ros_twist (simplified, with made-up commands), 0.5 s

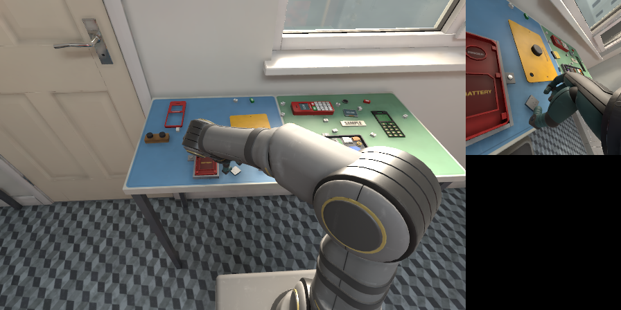R 423 123 825, 0 0 -100, 61 -79 0, 19, tips 14 17 90, 14 62 92, 5 36 62. Base. Head -3 48. Camera 18 155 1326, 67 -4 -74, -5 -100 0

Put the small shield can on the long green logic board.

twist: {linear: {x: 0.005, y: 0.002, z: -0.010}, angular: {x: 0.00, y: 0.00, z: 0.02}}
gripper: {position: 0.019}
thumb: {thumb_x: 0.000, thumb_y: 0.000, thumb_z: 0.000}
index: {index_x: 0.000, index_y: 0.000, index_z: 0.000}
middle: {middle_x: 0.000, middle_y: 0.000, middle_z: 0.000}
cmd_vel: {linear: {x: 0.000, y: 0.000}, angular: {z: 0.000}}
head: {pan: 0.00, tilt: 0.00}
